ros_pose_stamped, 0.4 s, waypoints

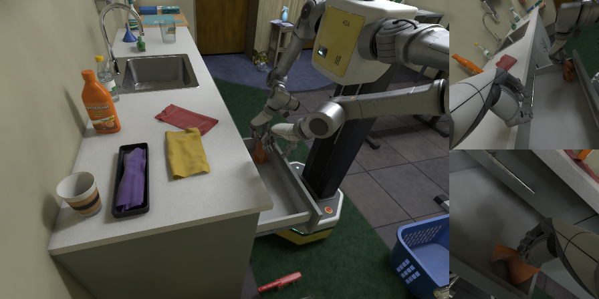R 370 -18 768, -18 0 -98, 98 1 -18, 0, tips 18 47 133, 26 60 136, 6 58 134, -11 54 132. L 464 293 972, 3 -5 -100, -45 89 -6, 30, tips 15 -27 134, 25 -73 135, 6 -74 135, -11 -74 131. Base. Camera 826 815 1505, -23 -72 -66, -96 28 3
right_pose: {position: {x: 0.3704, y: -0.0185, z: 0.7678}, orientation: {x: -0.700, y: -0.708, z: 0.065, w: 0.066}}
right_gripper: {position: 0.0000}
right_thumb: {thumb_x: 0.0181, thumb_y: 0.0471, thumb_z: 0.1329}
right_index: {index_x: 0.0256, index_y: 0.0602, index_z: 0.1355}
right_middle: {middle_x: 0.0061, middle_y: 0.0584, middle_z: 0.1343}
right_ring: {ring_x: -0.0110, ring_y: 0.0542, ring_z: 0.1316}
left_pose: {position: {x: 0.4636, y: 0.2928, z: 0.9722}, orientation: {x: -0.231, y: 0.973, z: -0.027, w: 0.007}}
left_gripper: {position: 0.0300}
left_thumb: {thumb_x: 0.0148, thumb_y: -0.0274, thumb_z: 0.1339}
left_index: {index_x: 0.0254, index_y: -0.0734, index_z: 0.1350}
left_middle: {middle_x: 0.0064, middle_y: -0.0738, middle_z: 0.1351}
left_ring: {ring_x: -0.0108, ring_y: -0.0743, ring_z: 0.1311}
base: {forward: 0.0000, left: 0.0000, turn_left: 0.000}

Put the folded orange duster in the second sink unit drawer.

right_pose: {position: {x: 0.4608, y: -0.0200, z: 0.7022}, orientation: {x: -0.700, y: -0.708, z: 0.070, w: 0.071}}
right_thumb: {thumb_x: 0.0191, thumb_y: 0.0617, thumb_z: 0.1266}
right_index: {index_x: 0.0229, index_y: 0.0493, index_z: 0.1312}
right_middle: {middle_x: 0.0066, middle_y: 0.0555, middle_z: 0.1332}
right_ring: {ring_x: -0.0111, ring_y: 0.0550, ring_z: 0.1316}
left_pose: {position: {x: 0.4635, y: 0.2927, z: 0.9722}, orientation: {x: -0.231, y: 0.973, z: -0.026, w: 0.007}}
left_gripper: {position: 0.0311}
left_thumb: {thumb_x: 0.0143, thumb_y: -0.0269, thumb_z: 0.1342}
left_middle: {middle_x: 0.0065, middle_y: -0.0733, middle_z: 0.1354}
